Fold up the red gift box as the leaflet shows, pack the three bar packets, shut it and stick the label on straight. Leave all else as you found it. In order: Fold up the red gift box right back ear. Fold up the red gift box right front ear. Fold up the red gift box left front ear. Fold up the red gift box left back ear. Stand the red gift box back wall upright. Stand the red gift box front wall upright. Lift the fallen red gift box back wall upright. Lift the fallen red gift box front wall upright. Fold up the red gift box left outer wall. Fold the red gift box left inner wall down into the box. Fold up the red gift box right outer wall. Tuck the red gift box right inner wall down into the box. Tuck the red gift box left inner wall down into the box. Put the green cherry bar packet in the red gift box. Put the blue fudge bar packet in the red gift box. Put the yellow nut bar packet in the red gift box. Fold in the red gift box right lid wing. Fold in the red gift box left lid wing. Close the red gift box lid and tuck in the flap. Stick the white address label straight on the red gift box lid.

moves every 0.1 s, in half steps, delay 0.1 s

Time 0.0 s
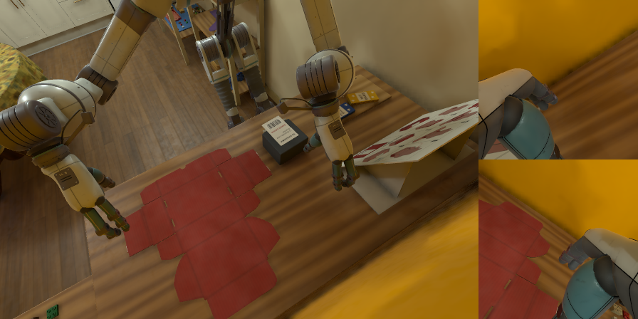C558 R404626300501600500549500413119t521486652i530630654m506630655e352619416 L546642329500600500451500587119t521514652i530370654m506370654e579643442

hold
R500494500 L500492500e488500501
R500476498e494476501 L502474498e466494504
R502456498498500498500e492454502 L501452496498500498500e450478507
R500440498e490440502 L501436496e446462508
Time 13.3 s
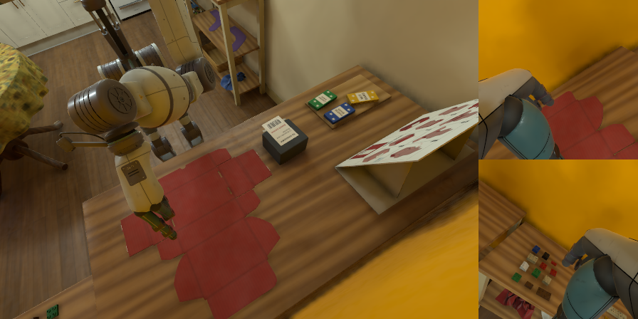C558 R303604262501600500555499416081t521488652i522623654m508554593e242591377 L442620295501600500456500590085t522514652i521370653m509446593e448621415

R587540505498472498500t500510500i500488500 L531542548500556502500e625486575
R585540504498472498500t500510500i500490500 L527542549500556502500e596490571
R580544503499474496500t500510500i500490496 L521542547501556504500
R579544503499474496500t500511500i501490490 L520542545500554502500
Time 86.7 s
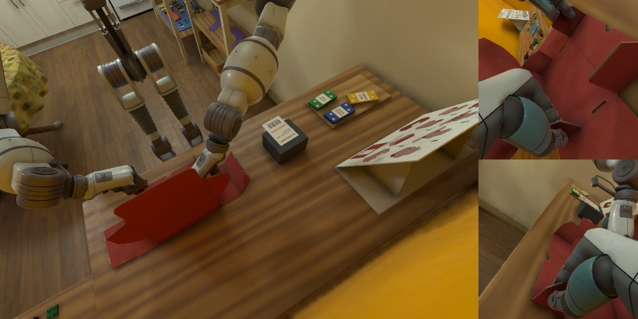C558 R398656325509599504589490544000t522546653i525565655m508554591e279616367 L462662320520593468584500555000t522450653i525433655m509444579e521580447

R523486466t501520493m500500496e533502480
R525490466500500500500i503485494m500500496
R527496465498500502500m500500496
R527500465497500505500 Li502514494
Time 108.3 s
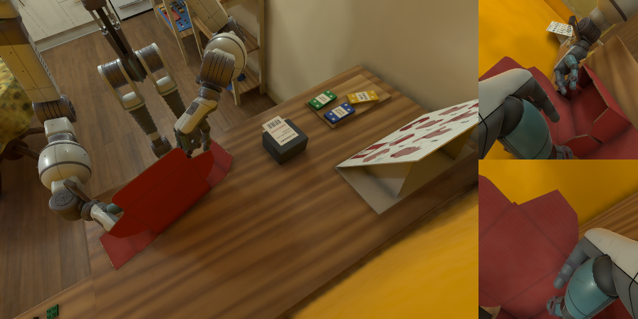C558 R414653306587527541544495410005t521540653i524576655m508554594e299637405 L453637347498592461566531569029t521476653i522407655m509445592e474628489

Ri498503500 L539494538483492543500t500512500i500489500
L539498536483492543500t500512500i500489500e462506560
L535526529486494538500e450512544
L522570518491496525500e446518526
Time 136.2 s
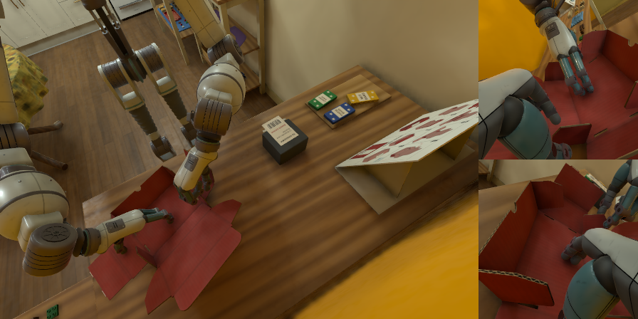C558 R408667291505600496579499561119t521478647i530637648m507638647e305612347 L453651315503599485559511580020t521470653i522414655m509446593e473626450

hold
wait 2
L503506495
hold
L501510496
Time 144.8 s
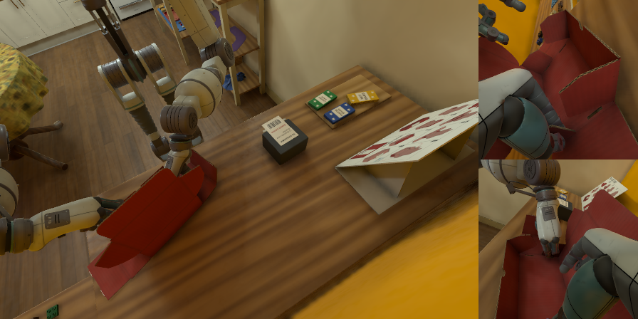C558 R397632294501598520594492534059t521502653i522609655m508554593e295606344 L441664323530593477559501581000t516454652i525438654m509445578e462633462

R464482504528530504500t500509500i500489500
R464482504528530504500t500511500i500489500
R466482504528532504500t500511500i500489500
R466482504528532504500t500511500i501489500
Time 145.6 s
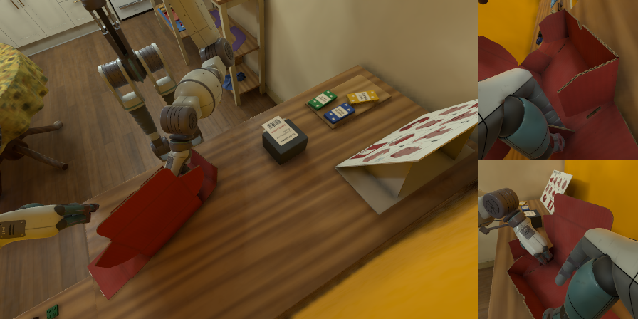C558 R384623299512584553599493489024t521524653i523582655m508554593e282607353 L441664323531592477559501581000t516454652i525438654m509444578e462633462

R480494502526532498500t500511500
R484498502526532498500t500502499i500497499
R488504503526530496500t501510497i502488497m500500498
R494508501525532494500t500502500i499500500m500501500
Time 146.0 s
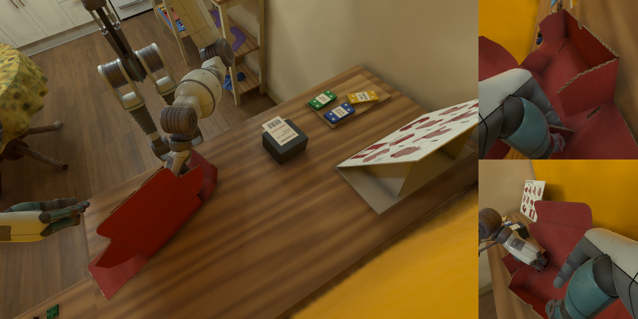C558 R380621300525573563594497466010t521535653i524577655m508554593e276609359 L441664323531592477559501581000t516454652i525438654m509444578e462633462

R500512500525532492500t500502501i499503501m500500501
R504516499523532491500t500500501m500500501
R512522499522532489500t500506498i501494498m500500499
R518528500522532487500t500502500i500501500m500499500
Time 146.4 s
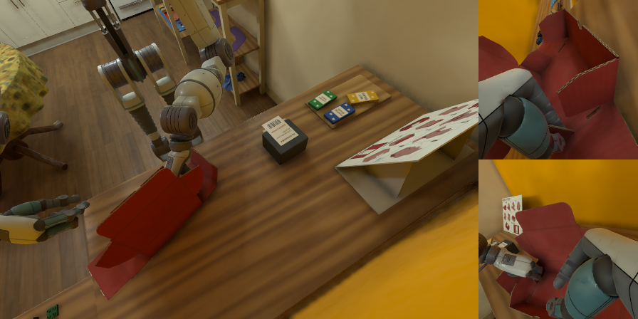C558 R380622301543560567584500446007t522538653i524576655m508554593e273613368 L441664323531592477559501581000t516454652i525438654m509444578e462633462

R524532499522532487500m500500501
R528536498521532485500m500500501
R530536497519532483500
R531538499519532483500
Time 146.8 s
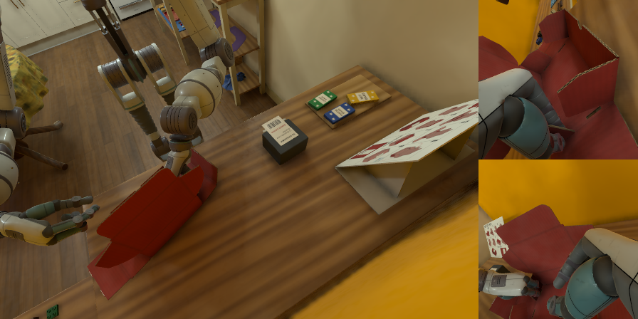C558 R385627300562545564570503429005t522540653i524576655m508554593e276621380 L441664323531592477559500581000t516454652i525438654m509444578e462633462

R534536498521532483500
R534532498521528483500
R524522499514518489500
hold
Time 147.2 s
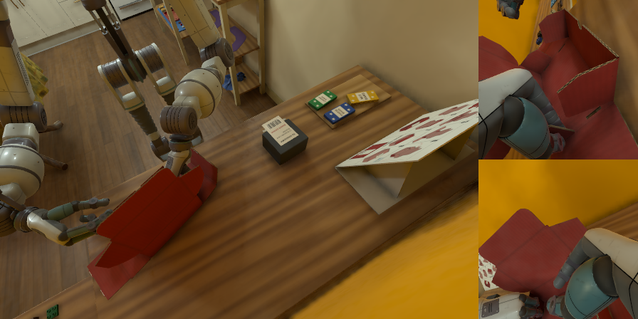C558 R393633300579528554555506416005t522540653i524577655m509554593e282629392 L441664323531592477559500581000t516454652i525438654m509444577e462633462

hold
R500504498
hold
hold
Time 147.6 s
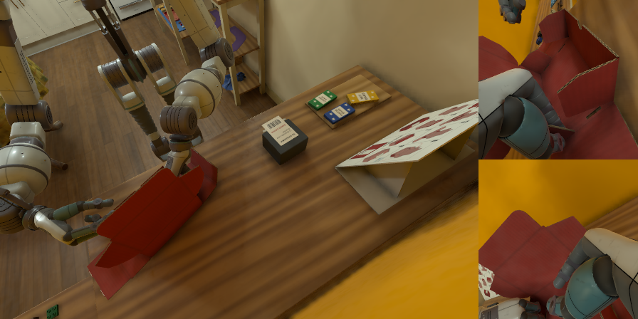C558 R394634300582526552552507415005t522540653i524577655m509554593e284630394 L441664323531592477559500581000t516454652i525438654m509444578e462633462

R502502498
R503498495
R503496495
R503498495
hold
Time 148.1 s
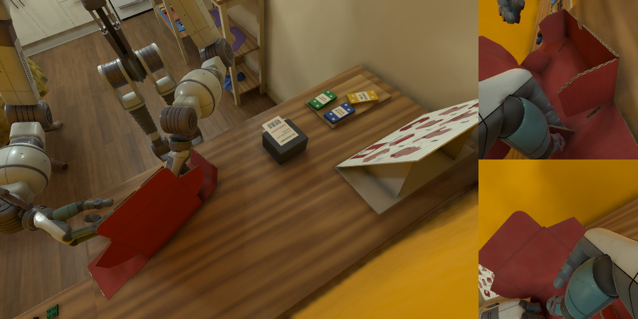C558 R394633300582526552552507415005t522540653i524577655m509554593e284630394 L441664323531592477559500581000t516454652i525438654m509444577e462633462

hold
R499524496 L502524500
R499546494 L502526500t509471489i505524488m500500502
R499562494 L502528500t510463484i507532482
R503560493500502500500 Li507532482
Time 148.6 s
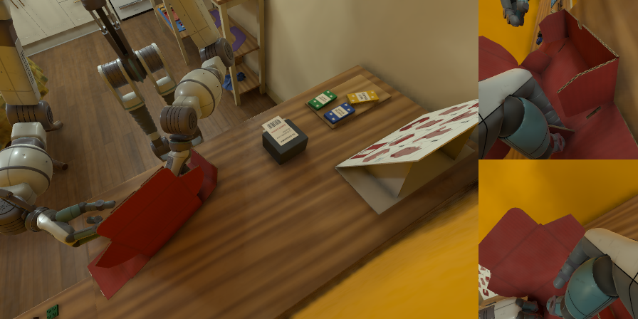C558 R394637299581526552552507415005t522540653i524577655m509554593e285630394 L441665323531592477559501581000t516454652i525438654m509444577e462633462

R505556493498502500500 L502530500t510462483m500500501
R508548490498500498500
R511540485495500497500
R516532482493500497500
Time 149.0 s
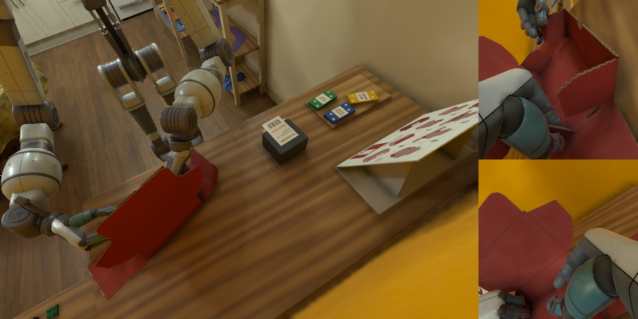C558 R394648298582526551552506415005t522540653i524577655m509554593e289632395 L441665323531592477558501581000t516454652i526439654m509444577e462634462

R522518479488500494500
R525508476486500493500t498500500
R529506473488500492500
R528506471t495501499
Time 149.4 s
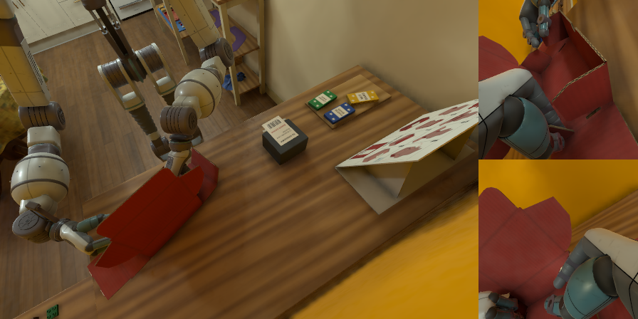C558 R398651295583526549552498414006t525539654i524577655m509554593e295634394 L441665323531592477558501581000t515454652i526439654m509444577e462633462

R528508471t494501499
R527510474t493501499
R525510476t493501499
R522512479
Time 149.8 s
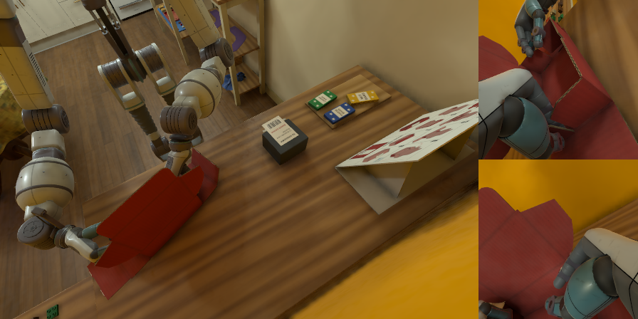C558 R404652290583526549552495415005t523539653i524577655m509554593e301634389 L441665323531592477558501581000t515454652i526439654m509444577e462634462

R515516484502500500500t495500500
R510520490
R507522496502500500500t499503499i500497499m500500499
R509524502t501509498i501493498m500500496
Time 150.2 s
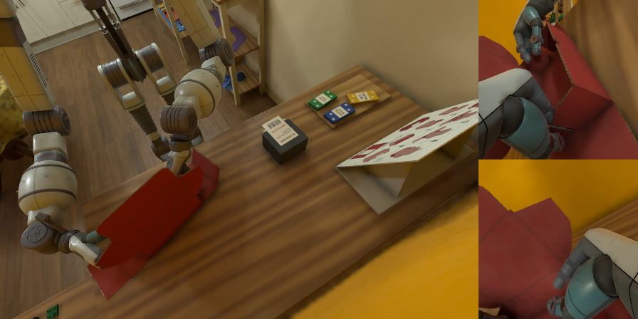C558 R407653288583526549552496414005t521539653i524575654m509554593e304633386 L441665323531592477558501581000t515454652i526439654m509444577e462633462

R512524510t501511497i501492498
R515522513504500499500t500508498m500500496 L502528498
R512518510t498502499i499500500m500500496
Rt498498501i499503501m500500496
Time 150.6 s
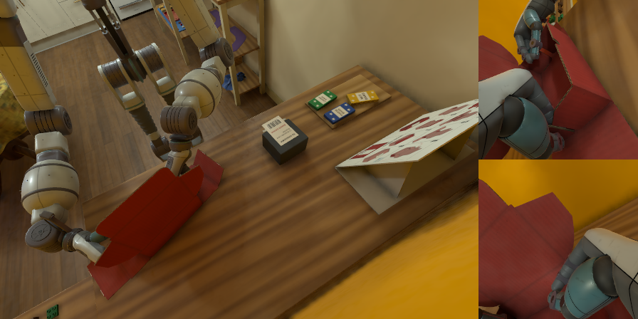C558 R408654289583527549552496414000t524549651i526567652m509555589e304634387 L441665323531592477558501581000t515454652i526439654m509444577e462633462

Rt498496501i499505501m500500496
R502516502t498495501i499506501m500500496
Ri499506502m500499498
Rt498496501m500499500
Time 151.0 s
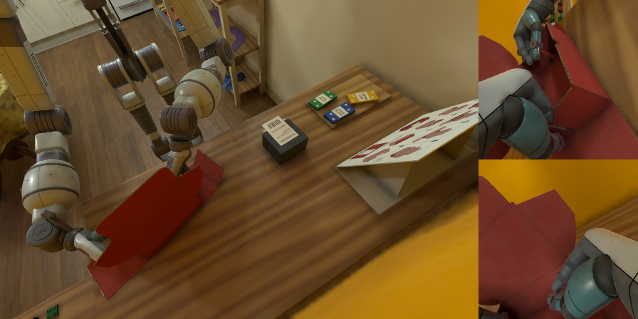C558 R409654290582528549552496415000t523546652i525568652m509556585e304634387 L441665323531592477558501581000t515454652i526439654m509444577e462634462

R502512500t498496501i498505502m500499502
R502506500i499505501m500499503
R502502500m500500502
Rt499496500i499505500m500500503
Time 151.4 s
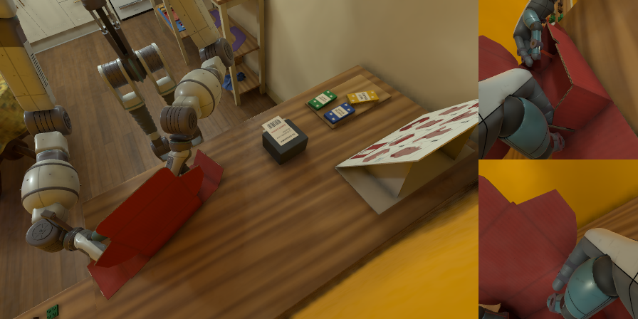C558 R409654290582528550553497415000t523543653i525572654m509554587e304634387 L441665323531592477558501581000t515454652i526439654m509444577e462634462

R502504498t499495501i499505501m500500503
Ri499505501m500500503
Rt499497500m500500503
Rt499498500i499503500m500500504
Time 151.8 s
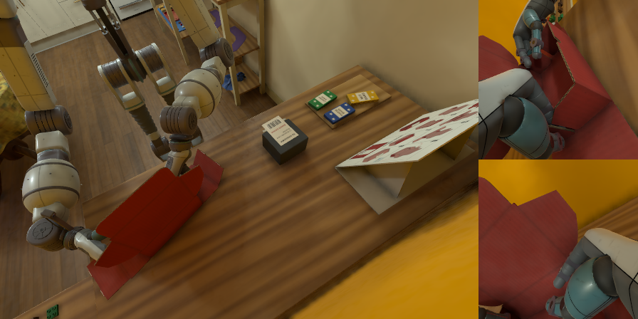C558 R409653290583526549552497415007t522538654i524577655m509554590e304634387 L441665323531592477558501581000t515454652i526439654m509444577e462634463

Rt498498500i499503500m500500504
Rm500500504
R499510496
R499516496m499501502
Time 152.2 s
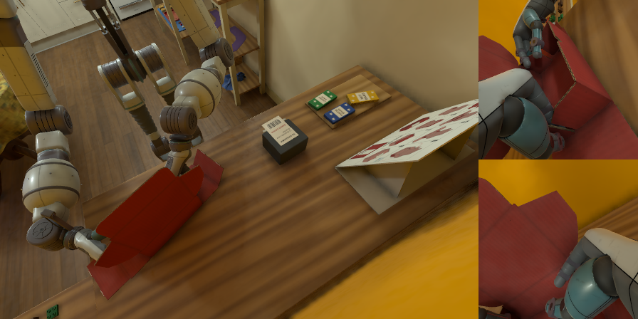C558 R409653290583526549552496414010t522536654i523579655m509554594e304634388 L441665323531592477558501581000t516454652i526439654m509444577e462634463

R501520494t498500499
R501524494
R499524494t498500499m500501500
R499524494t497500500
